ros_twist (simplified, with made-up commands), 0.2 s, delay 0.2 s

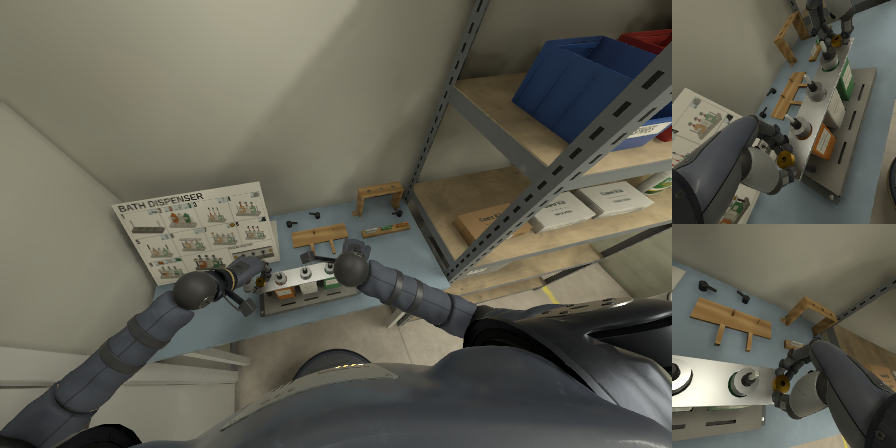R 397 -121 140, 0 0 -100, 90 -43 0, 20, tips 13 30 124, 24 64 125, 6 65 125, -10 41 59, -21 40 54. L 397 141 139, 0 1 -100, -79 62 1, 20, tips 15 -30 124, 24 -64 125, 6 -66 125, -10 -40 59, -21 -40 54. Base. Camera 120 -16 764, 56 -13 -82, -23 -97 0

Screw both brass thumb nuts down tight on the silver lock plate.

right_twist: {linear: {x: 0.000, y: 0.000, z: 0.000}, angular: {x: 0.00, y: 0.00, z: 0.00}}
right_gripper: {position: 0.005}
right_thumb: {thumb_x: 0.000, thumb_y: 0.000, thumb_z: 0.000}
right_index: {index_x: 0.000, index_y: 0.000, index_z: 0.000}
right_middle: {middle_x: 0.000, middle_y: 0.000, middle_z: 0.000}
right_ring: {ring_x: 0.000, ring_y: 0.000, ring_z: 0.000}
right_little: {little_x: 0.000, little_y: 0.000, little_z: 0.000}
left_twist: {linear: {x: 0.000, y: 0.000, z: 0.000}, angular: {x: 0.00, y: 0.00, z: 0.00}}
left_gripper: {position: 0.005}
left_thumb: {thumb_x: -0.003, thumb_y: 0.010, thumb_z: 0.005}
left_index: {index_x: -0.002, index_y: -0.010, index_z: 0.003}
left_middle: {middle_x: 0.001, middle_y: -0.005, middle_z: 0.004}
left_ring: {ring_x: 0.000, ring_y: 0.000, ring_z: 0.000}
left_little: {little_x: -0.001, little_y: 0.001, little_z: -0.005}
cmd_vel: {linear: {x: 0.000, y: 0.000}, angular: {z: 0.00}}
